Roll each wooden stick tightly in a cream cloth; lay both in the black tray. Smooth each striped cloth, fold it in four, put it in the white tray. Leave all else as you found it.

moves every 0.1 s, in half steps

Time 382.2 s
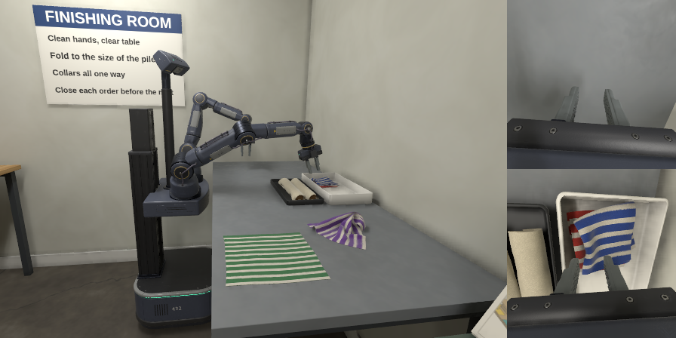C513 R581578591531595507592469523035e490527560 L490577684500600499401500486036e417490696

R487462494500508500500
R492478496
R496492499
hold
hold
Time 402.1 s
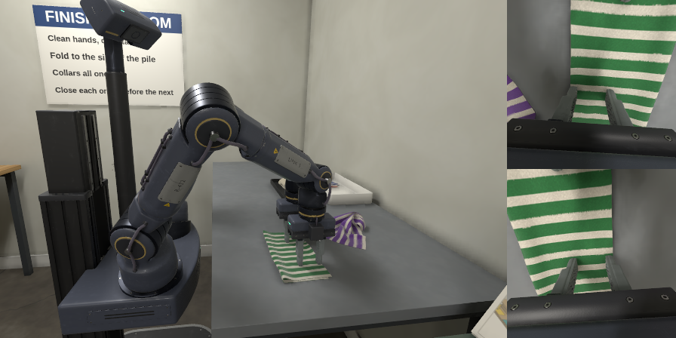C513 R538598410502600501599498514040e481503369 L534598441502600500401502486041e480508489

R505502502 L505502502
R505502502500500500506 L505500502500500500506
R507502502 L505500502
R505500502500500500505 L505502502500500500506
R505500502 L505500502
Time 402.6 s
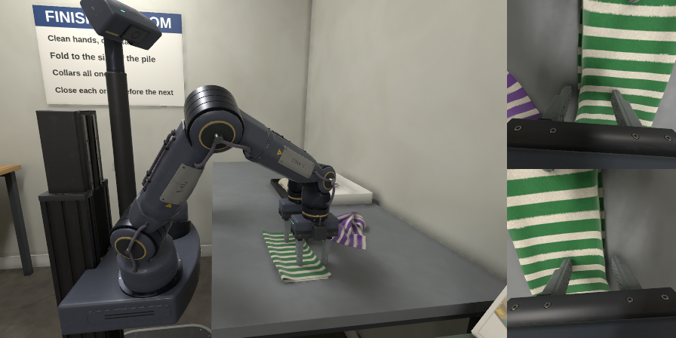C513 R540598410501600501599499514057e482504370 L536598441502600500401502486058e481509489

R504500501 L504500501
R503500501499500498500
hold
hold
R498490501 L498490501498500501500
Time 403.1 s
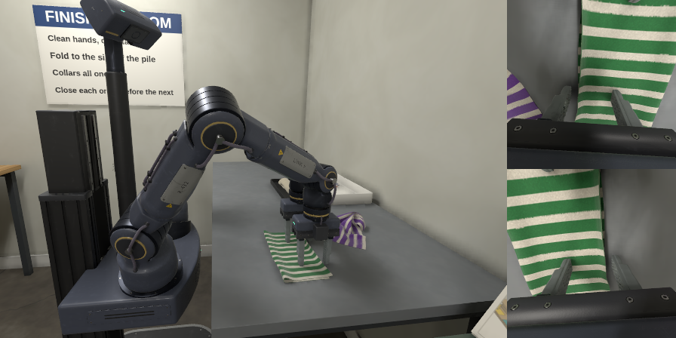C513 R541598410501600500599499514057e483505370 L536598441501600500401501486058e481510489

R497478499500500500500 L498480501498500501497
R499468496499500503500 L497472499500500500500
R498466494499500503497 L494470496501500502500
R499470490 L496474495501496502500
R499474484 L496478495500492500495
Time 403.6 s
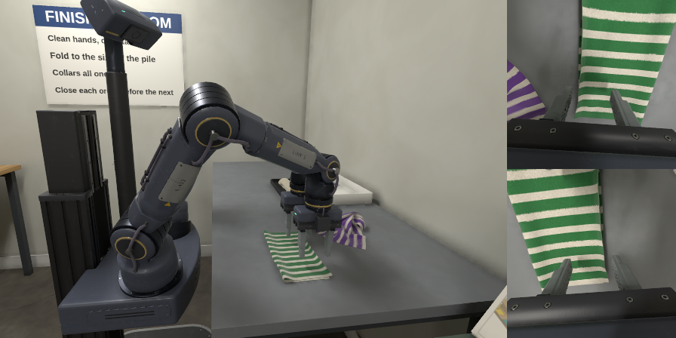C513 R541591408500600500599500514057e480503369 L536592440500600500401500485055e480509489

R498476475500500500495 L497482491500486500500
R499476465 L495484487500480500500
R500478456 L495484480500474500500
R500478451500500500497 L495484480500468500497
R499480448 L495486479500464500500
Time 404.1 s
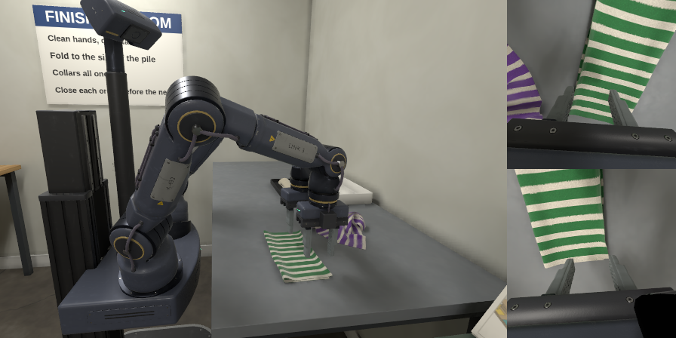C513 R541585398500600500599500514049e474501366 L535588436500600500407500464050e478508485

R500482443 L496488476499464498500
R500482443 L495490474499462498500
R498482446500500500496 L495492474500462500500
R498486450 L495492474500464500500
R499488454 L496494476500466500497
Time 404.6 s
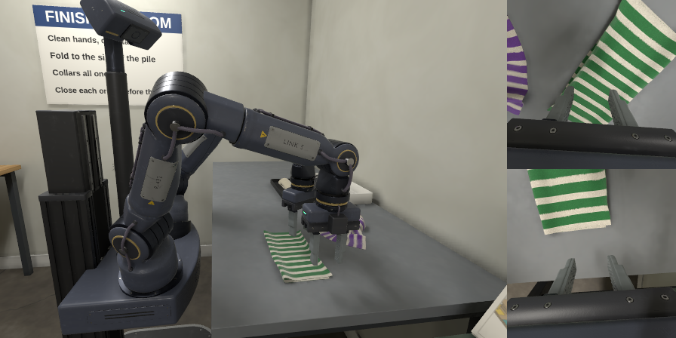C513 R541581384500600501599500514045e469499363 L535586429500600500422500437050e477508478

R498488456 L495498472498468501500
R497490459500500500497 L497500472500468500495
R495490461 L496502470500468500500
R496490457 L494504464500466500500
R496490457 L495504461501464497500
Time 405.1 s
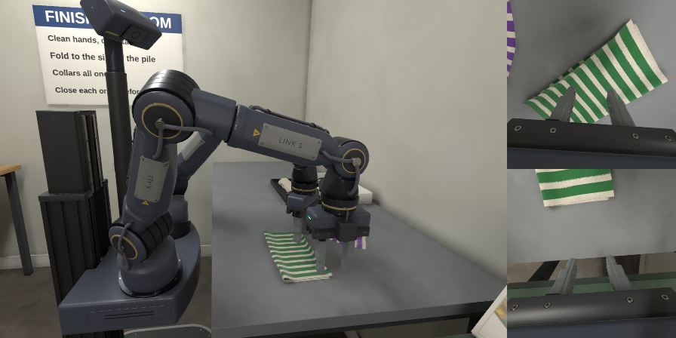C513 R541579371500600501599500514042e466499361 L534586420500600500449500414045e477511471

R497490459497500499497 L495506460502464499500
R495492461 L495504460500464500500
R495492460 L495506460500464500497
R495492461 L495506460501466497500
R496492463 L495508461502466499496
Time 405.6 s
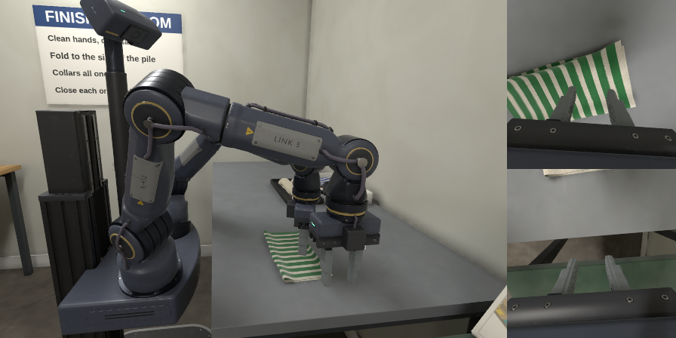C513 R540577359500600500599500514039e464499360 L533588408500600502481502402042e476516460

R495494468 L496506463500470500500
R496494470500500500497 L497506465500472500500
R495494472 L495504468502474499500
R495494474500500500496 L495504474502476499500
R495494480 L497504478499482498500
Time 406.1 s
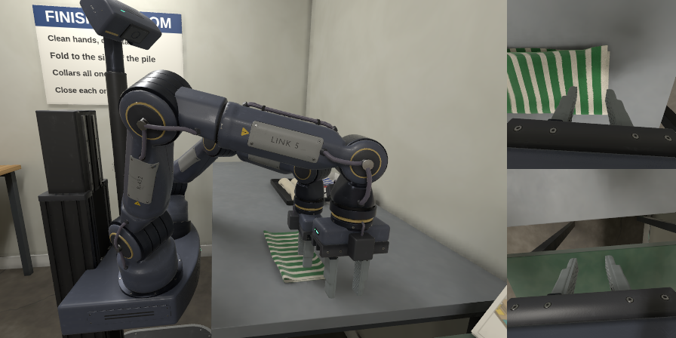C513 R539576351500600500599500514035e463499358 L532590399499600503507503400041e476524451

R497496486 L496502482499486498500
L497500492500492500500
R497498499
hold
hold
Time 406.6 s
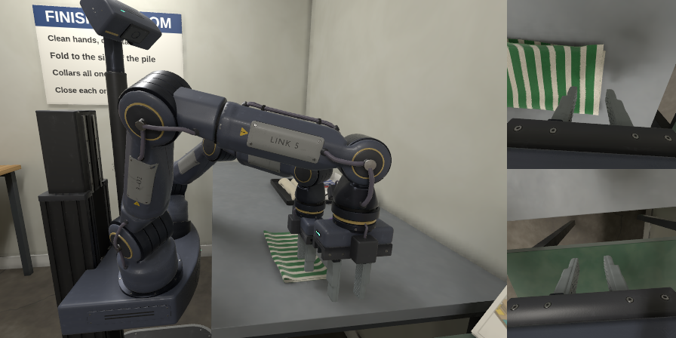C513 R539575349500600500599500514035e463500358 L532590396499600503514503401041e477526449

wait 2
L498506501
L497516499
L497522499
L497524499
L498520501
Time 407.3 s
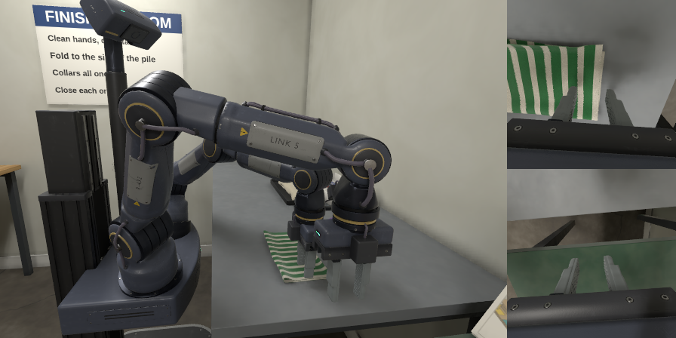C513 R539575349500600500599500514035e463500358 L532595396499600503514503401041e477527449

L498514501
L498510501
L498510501
L499508503
L497506503
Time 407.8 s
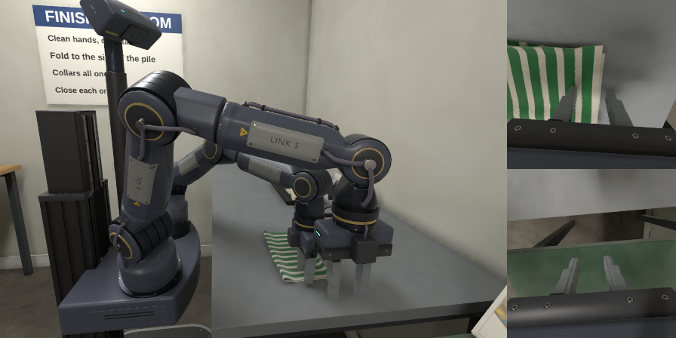C513 R539575349500600500599500514035e463500358 L532598396499600503514503401041e477528449

L496504501
L498502501
hold
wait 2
L497502503500500500495
L498502505500500500491
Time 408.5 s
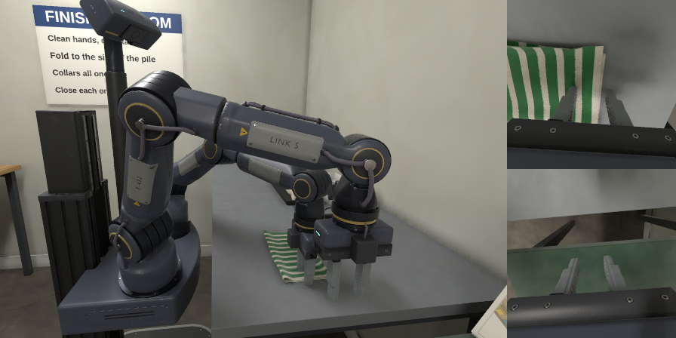C513 R539575349500600500599500514035e463500358 L532599396499600504514504401041e477528449

L498502505
L496502508502500499487
L496502508
L498502507500500500495
L498502507501500502500
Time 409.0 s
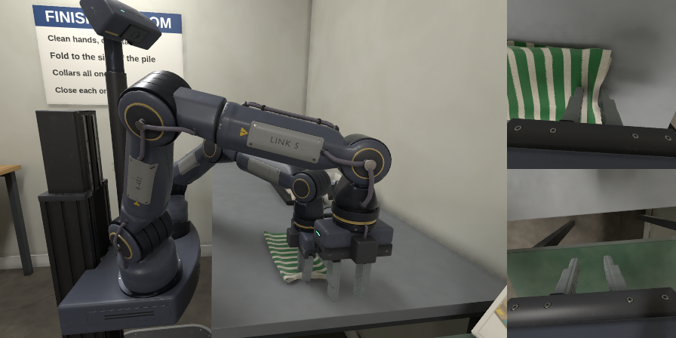C513 R539575349500600500599500514035e463500358 L532599397500600504514504401023e477527449

L496502508503500501497
L496502508
L496502508502500499495
hold
L498502505502500499497
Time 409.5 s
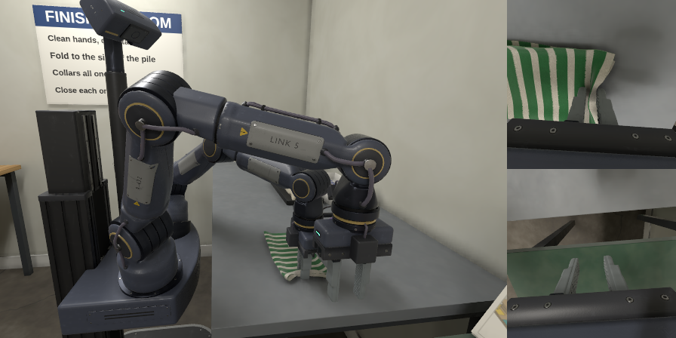C513 R539575349500600500599500514035e463500358 L532599398499600506514506401015e477527449

L498502507
L498502507500500500497
L496502508
L496502508500500500497
L497502510
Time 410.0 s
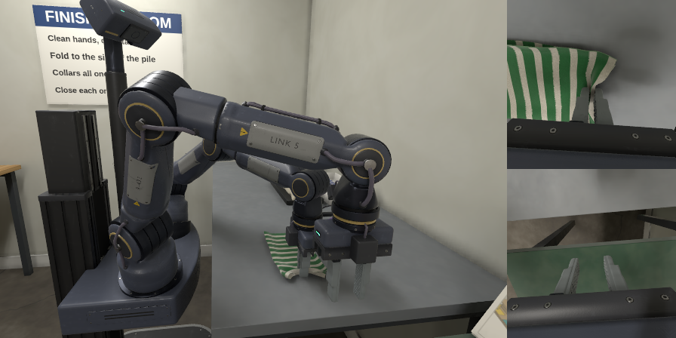C513 R539575349500600500599500514035e463500358 L532599399500600506514506401007e477526450

hold
L498502507
hold
hold
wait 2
L497496503498500501500
